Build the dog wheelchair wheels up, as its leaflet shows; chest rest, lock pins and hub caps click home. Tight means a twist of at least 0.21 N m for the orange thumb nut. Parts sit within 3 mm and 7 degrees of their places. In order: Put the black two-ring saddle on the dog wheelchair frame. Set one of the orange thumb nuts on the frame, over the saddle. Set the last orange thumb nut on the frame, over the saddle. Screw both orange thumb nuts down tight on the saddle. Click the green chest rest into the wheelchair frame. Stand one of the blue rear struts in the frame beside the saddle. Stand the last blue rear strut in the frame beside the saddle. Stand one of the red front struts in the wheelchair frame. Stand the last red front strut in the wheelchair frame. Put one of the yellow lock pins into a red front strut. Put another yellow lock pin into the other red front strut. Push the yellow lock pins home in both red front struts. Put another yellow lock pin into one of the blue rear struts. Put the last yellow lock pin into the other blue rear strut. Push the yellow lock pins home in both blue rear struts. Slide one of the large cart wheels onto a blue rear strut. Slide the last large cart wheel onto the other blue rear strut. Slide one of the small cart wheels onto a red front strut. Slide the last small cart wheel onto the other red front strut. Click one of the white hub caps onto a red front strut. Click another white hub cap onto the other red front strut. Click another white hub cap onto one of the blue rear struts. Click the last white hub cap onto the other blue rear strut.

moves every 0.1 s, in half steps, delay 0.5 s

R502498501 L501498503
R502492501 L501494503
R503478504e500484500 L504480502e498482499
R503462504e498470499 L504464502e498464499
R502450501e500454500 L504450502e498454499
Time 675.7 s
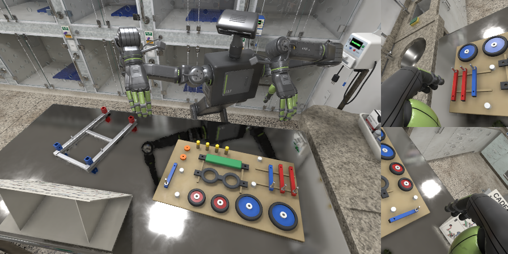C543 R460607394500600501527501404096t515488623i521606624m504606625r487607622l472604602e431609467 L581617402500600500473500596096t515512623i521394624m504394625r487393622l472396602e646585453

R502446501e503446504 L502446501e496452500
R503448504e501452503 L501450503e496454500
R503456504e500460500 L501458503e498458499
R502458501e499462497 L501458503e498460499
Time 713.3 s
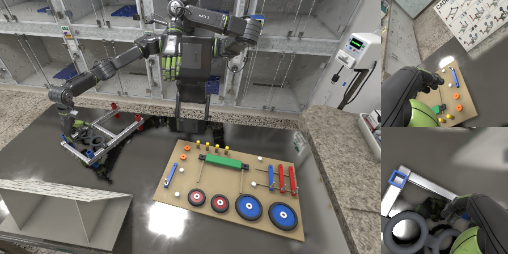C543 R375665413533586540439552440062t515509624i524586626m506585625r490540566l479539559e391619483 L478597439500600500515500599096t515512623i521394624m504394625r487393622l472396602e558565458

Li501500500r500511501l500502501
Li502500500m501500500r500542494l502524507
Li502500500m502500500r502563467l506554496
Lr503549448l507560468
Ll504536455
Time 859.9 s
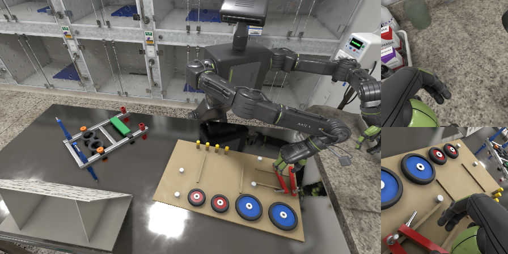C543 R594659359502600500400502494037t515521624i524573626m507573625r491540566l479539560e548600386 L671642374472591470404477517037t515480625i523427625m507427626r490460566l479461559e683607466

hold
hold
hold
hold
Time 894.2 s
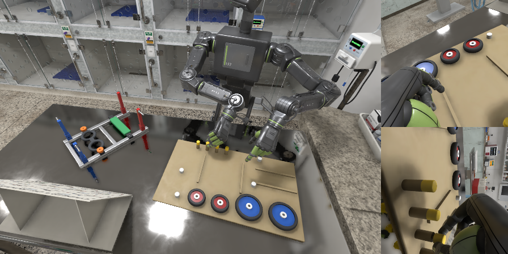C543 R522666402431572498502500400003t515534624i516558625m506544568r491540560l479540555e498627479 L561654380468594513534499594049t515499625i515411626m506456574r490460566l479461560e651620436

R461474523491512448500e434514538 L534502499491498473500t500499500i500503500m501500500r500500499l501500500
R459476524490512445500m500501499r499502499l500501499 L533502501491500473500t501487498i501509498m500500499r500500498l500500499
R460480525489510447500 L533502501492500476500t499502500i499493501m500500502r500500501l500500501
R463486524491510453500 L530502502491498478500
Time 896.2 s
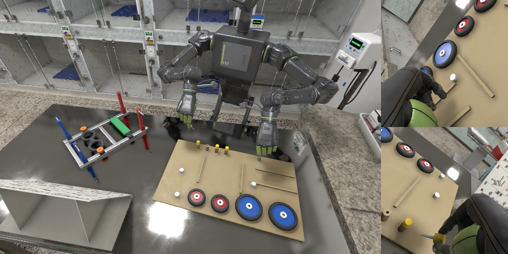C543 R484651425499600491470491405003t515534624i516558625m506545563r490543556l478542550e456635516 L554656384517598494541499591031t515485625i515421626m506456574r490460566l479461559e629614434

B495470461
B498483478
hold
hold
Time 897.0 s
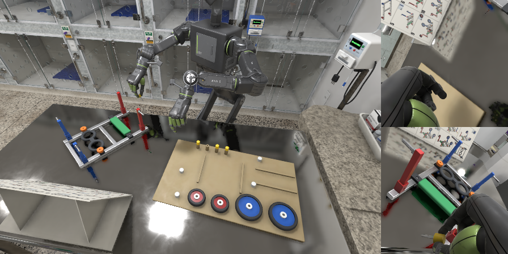C543 R430651475497600491445491417003t515534624i516558625m506545563r490543556l478542550e429634568 L486655417515598489564499577031t515485625i515421626m506456574r490460566l479461559e573614443

hold
hold
hold
hold
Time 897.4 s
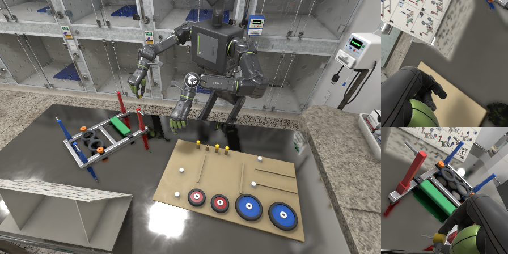C543 R431651473497600491446491417003t515534624i516558625m506545563r490543556l478542550e429635568 L488656415515598490564499577031t515485625i515421626m506456574r490460566l479461559e574614443

L512492499495500493500
L524490492486500484500
L542490483476500472500
L557492475469498464500
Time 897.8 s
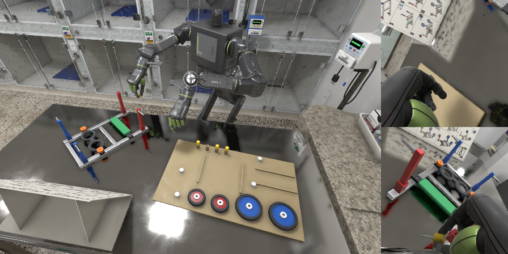C543 R431651473497600491446491417003t515534624i516558625m506545563r490543556l478542550e429635568 L487655416515598489564499577031t515485625i515421626m506456574r490460566l479461559e573614443

L565502473465498459500
L563514474466498460500
L546518481473498468500
L528516489481500479500
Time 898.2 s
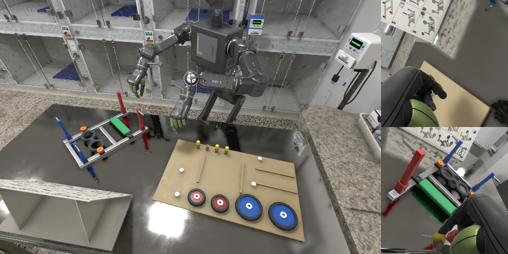C543 R431651473497600491446491417003t515534624i516558625m506545563r490543556l478542550e429634568 L492654413523596482564499577031t515485625i515421626m506456574r490460566l479461559e574613443

L513508497490500488500
hold
hold
L498514504t501494500i500506500
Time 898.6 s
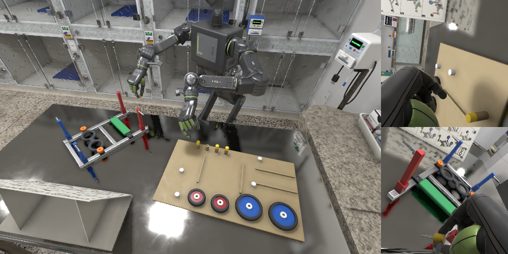C543 R431651473497600491446491417003t515534624i516558625m506545563r490543556l478542550e429634568 L507656406550576460563500578031t515485625i515421626m506456574r490460566l479461559e575613443

Rt503520493 L498530504e493508501
L498540504t500494500i500506500e493510501
L498538504t500495500i500506500
L500532504t500495500i500506500
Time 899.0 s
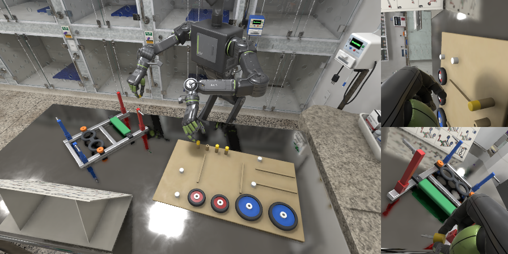C543 R431651473497600491446491417003t515534624i516558625m506545563r490543556l478542550e429634568 L509657405554572456563500578031t515485625i515421626m506456574r490460566l479461559e575614443

L500518504t500495500i500506500
L500508504t500494500i500506500
Lt500494500i500506500
Lt500494500i501507500
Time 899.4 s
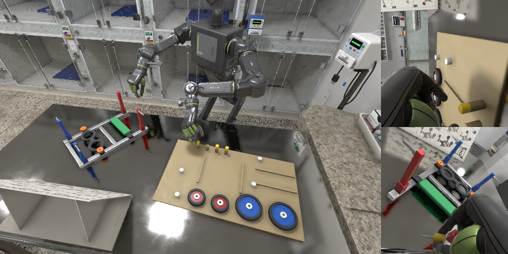C543 R431651473497600491446491417003t515534624i516558625m506545563r490543556l478542550e429635568 L508665405554572457562500578021t515479625i515428626m506456574r490460566l479461559e573616443

Lt500494500i501507500
Lt500494500i501507500
Lt500495498i500505498
Lt501488496i502512495m500500498r500500498l500500498
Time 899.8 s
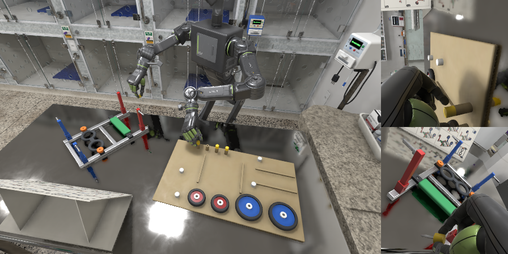C543 R431651473497600491446491417003t515534624i516558625m506545563r490543556l478542550e429634568 L508669405554572457562500578009t515471625i515436626m506456574r490460566l479461559e573618443

Lt502481493i503519492m500500497r500500497
Lt502479492i504520491m500500497r500500497l501500497
Li504520492m500500497r500500497
R500496504 L501496503m500500497r500500497l501499498
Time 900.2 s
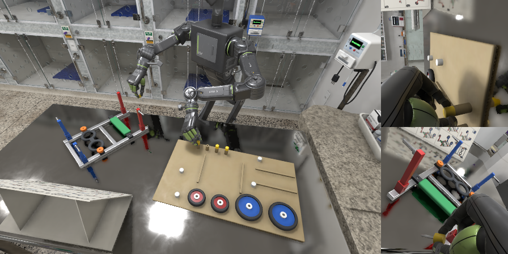C543 R431651473497600491446491417003t515534624i516558625m506545563r490543556l478542550e429634568 L508669405554572456563500578004t515468625i516441627m506456574r490460566l479461559e573618443

R497482505497500496500 L500492504i498521491m500500497r500500497l501499498
R492464507495502493500 L499484506
R480444512491504487500 L499468506m500500497r500499497l500500498
R468430519488506480500 L495456504504500502500
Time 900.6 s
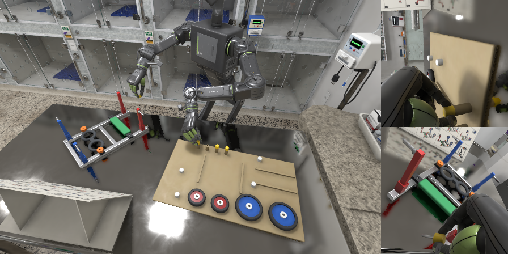C543 R431651473497600491446491417003t515534624i516558625m506545563r490543556l478542550e429634568 L508669405554572456562500578002t516466624i520442626m506456571r490460563l479461557e573618443

R450434528486506479500 L484450505509500509500t504480493i504520492m500500497r500499498l500500498
R431454534485506477500 L468452506513500518500
R417484539485506477500 L442464509523500530500t503480493i502521491m500499497r499499498l500499498
R412510540485506477500 L419484513530500538500
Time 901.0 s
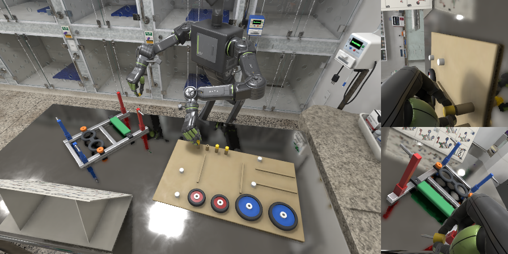C543 R429644474502599487444491418003t515534624i516558625m506545563r490543556l478542550e428632568 L508665405554572456563500578002t515466624i516442626m506456567r490460559l479460554e574616443

R414534537483506476500 L407504515534500544500e463504502
R418552532482506478500 L404518516535500545500t508481493i495521490r500499500l500499500e464518504
R427568524484506478500 L406526517535500547500e468528506
R438576516484506478500 L407534520535500547500t513481493i498521491r500499500
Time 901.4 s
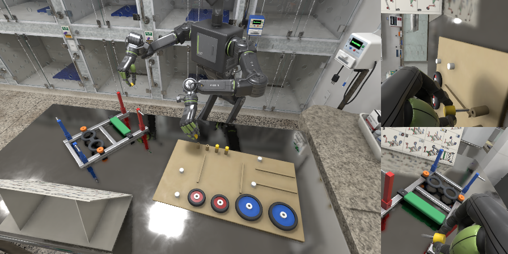C543 R415635480518595476438492422003t515534624i516558625m506545563r490543556l478542550e424631576 L500656406543583465563500578001t515465624i523442626m506456564r490459557l479459552e572614443

R455584504484506478500 L408534523535500547500t509478492i503518493
R472588493485506477500 L410536526535500545500
R496586478487506478500 L417534530534500544500t499479492
R513576471487506482500 L426530532528498541500
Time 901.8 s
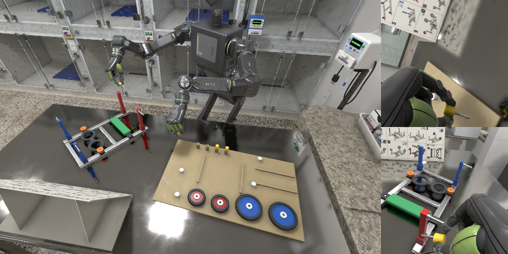C543 R399643486532588465434494425003t515534624i516558625m506545563r490543556l478542550e424638586 L481659410517598487563499578002t511466624i517443625m506455563r490458556l478458551e564617444

R518552473489506486500 L445520528522498531500t497481493i504520492
R516532481494504490500 L466510523514500521500
R512514490 L484502514507500513500
hold
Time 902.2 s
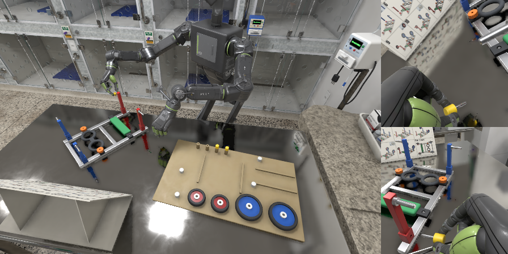C543 R391662485545577454431498428003t515534624i516558625m506545563r490543556l478542550e429647585 L459667416484598514563499578002t522466624i516442626m506455563r490457556l478458551e557626447

hold
Li500522490
hold
hold
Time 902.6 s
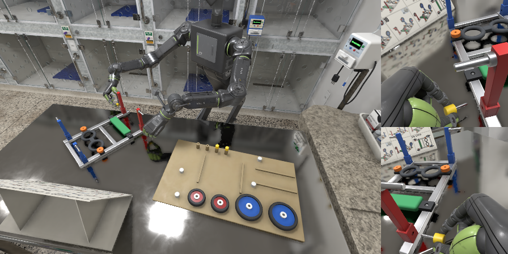C543 R394673479551569448429501430003t515534624i516558625m506545563r490543556l478542550e433652582 L447671422465589528562500578002t519466624i519441626m506455563r490457556l478458551e554632449

R504496502 L503500499t507481493i494522489
R504496500 L504500500t511481493
Lt513481493i496521490
Lt512478492i503517493
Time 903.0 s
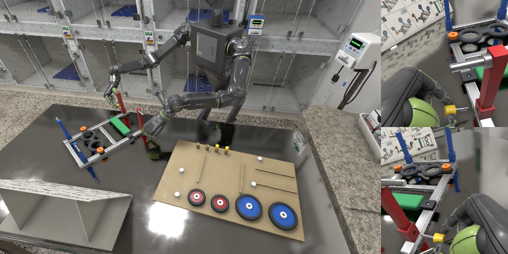C543 R394673479551569448428500430003t515534624i516558625m506545563r490543556l478542550e433652582 L447671423464589529562500578001t515465624i525443626m506455563r490457556l478458551e554632449

Lt504481493i502513495
Lt498486496i500509497
L501498503502504501500t496490497i500508497
L502500501504508505500t495491498
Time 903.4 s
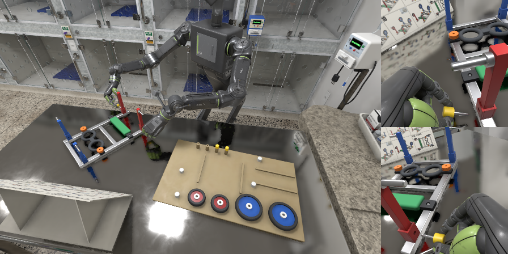C543 R395673479551569448428500430003t515534624i516558625m506545563r490543556l478542550e433652582 L447671422464589529562500578003t516468625i516444625m506455563r490457556l478458551e554632449

L502500501509516509500t497490497i501511496
L504502502513524514500t499490497
L502504501516530517500t501489497
L503504499517532520500
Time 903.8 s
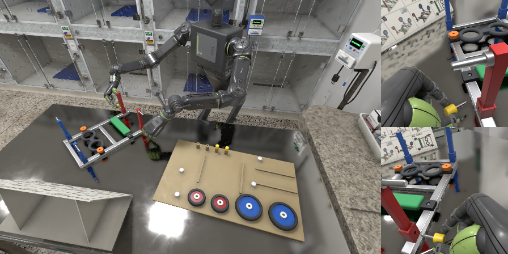C543 R395673479551569448428500430003t515534624i516558625m506545563r490543556l478542550e433652582 L447671422464588530563500577003t520467624i516441626m506455563r490457556l478458551e554632449

L502502501516528517500
L501500503512520513500t501490497i501510497
L501498503505512507500t501488496i502512496
Lt501490497i502510497
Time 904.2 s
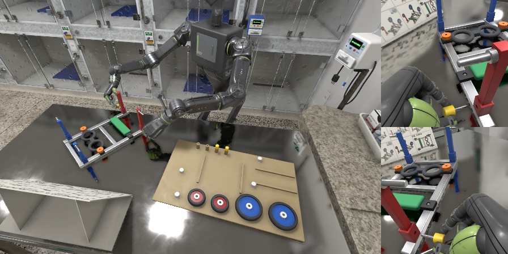C543 R395673479551569448428500430003t515534624i516558625m506545563r490543556l478542550e433652582 L447672423462582544575499566003t517467624i516441625m506455563r490457556l478458551e553635450

L503496504499500502500
hold
Lt500491498
L504498502500496500500
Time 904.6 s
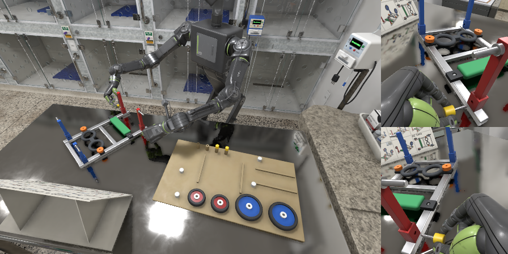C543 R395673479551569448428500430003t515534624i516558625m506545563r490543556l478542550e433652582 L447673423463574556584501554003t517467624i516441626m506455563r490457556l478458551e546636453

R503496499 L502498505500490500500
R506496496 L503498508500482500500
R509496496501502503500t504521492i503482493 L503498511500476500500e540508491
R510496494 L503498513499478502500e534502490
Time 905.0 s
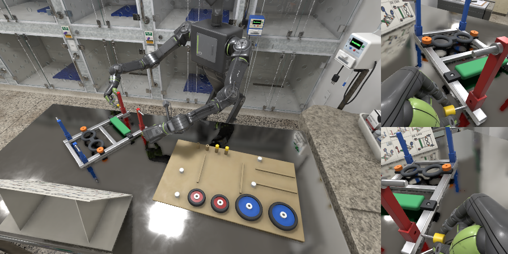C543 R395673479551569448428500430003t515534624i516558625m506545563r490543556l478542550e433652582 L447673423462573557585502553003t517467624i516441626m506455563r490457556l478458551e547637453

R509496496 L501498512501488503500
R508496493 L495498509
R508498493 L493498510500498500500
R507498495 L493496510
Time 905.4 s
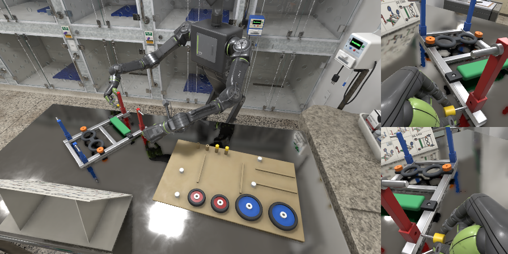C543 R395673478551569448428500430003t515534624i516558625m506545563r490543556l478542550e433652582 L447673424457573553579502561004t516467625i516441626m506455563r490457556l478458551e554639452

R509498496 L495496511
R509498496 L495496511
R510496494 L494498512t503489497i501511497
R513496493 L491498513t504487496i501513495
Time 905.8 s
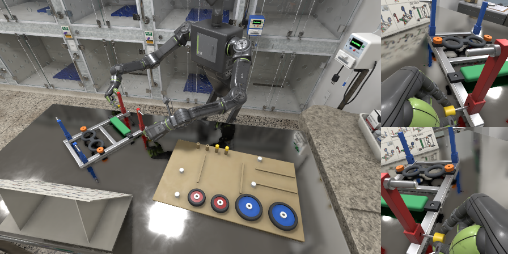C543 R397672476550570448428500431003t516534624i516559625m506545563r490543556l478542550e433652581 L446673425452573549574503568004t516467625i516441626m506455563r490457556l478458551e556639451

R513496491 L490498515t505485495i502515494
R511498492e498494495 L495498511t504487496i502513495
R510498494 L497498510t504485495i503515495
R509498496 L498498508t504483494i503517494
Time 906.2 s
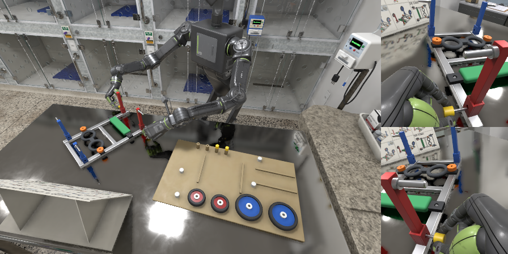C543 R398673475549570448428500431003t515534624i516559625m506545563r490543556l478542550e433652580 L445673426452573549573503568003t514467625i516441626m506455563r490457556l478458551e556639451

R509498496 Lt504482494i503519493
L500498504t503480493i503521491
hold
hold
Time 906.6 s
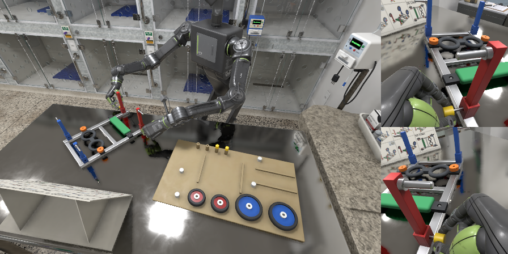C543 R399672474549570448428500431003t515534624i516559625m506545563r490543556l478542550e433652580 L443673428452573549573503568003t515467624i516442625m506455563r490457556l478458551e555639451

R507496499t504526489i505475489 L500498504t504474489i505526488
R510496498t504527489i505474488 L497498505t504473488i505527487
L496498507i506528487
R511498497 L495496509
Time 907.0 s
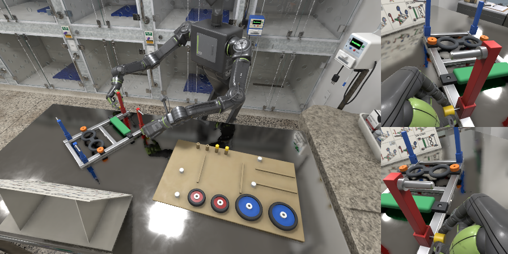C543 R400673474549570448428500431003t515534624i516559625m506545563r490543556l478542550e433652580 L443673428452573549573503568002t516466624i516442625m506455563r490457556l478458551e555639452

R512498495 L495496511
R513498491 L493498514
R515498492 L490498515
R516498490t506527489i505473488 L489496517
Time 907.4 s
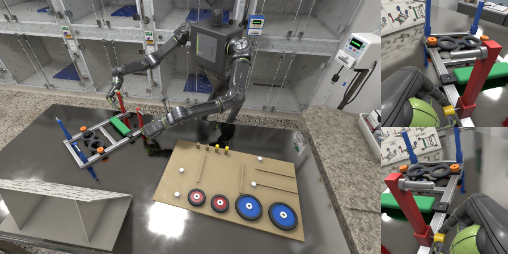C543 R400672474549570448428500431002t515535624i516559625m506545563r490543556l478542550e433652580 L443673428452573549573503568002t515466624i516442626m506455563r490457556l478458551e555639452

R518498491 L488496519
R519498489 L487498520
R520500488 L486498522
R517498488 L488496519
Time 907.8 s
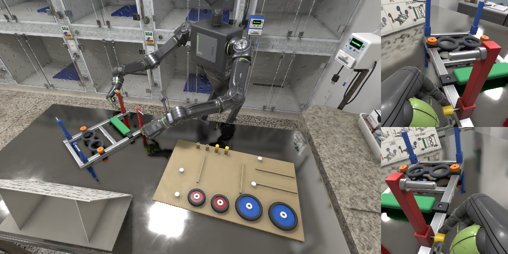C543 R400672473549570448427500431002t513535624i516559625m506545563r490543556l478542550e433652580 L442673429452573548573503568002t514465624i516442626m506455563r490457556l478458551e554639452

Rt507527488 Lt508473489
R520500488
R521500486
Rt505526489i505472487
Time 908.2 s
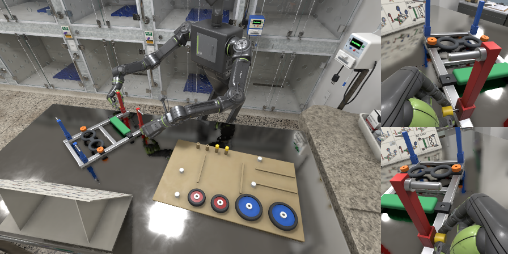C543 R401672473549570448427500432002t513535624i516559626m506545563r490543556l478542550e434652580 L442673429452573548573503569002t513466624i516442626m506455563r490457556l478458551e554639452

Lt505473489
hold
hold
R511498497498498499500t503514496i502485495 L495498511500502500500t503486496i503515495
R504498502500500500500t501500500i500499500 L501498503t501500500i500501500
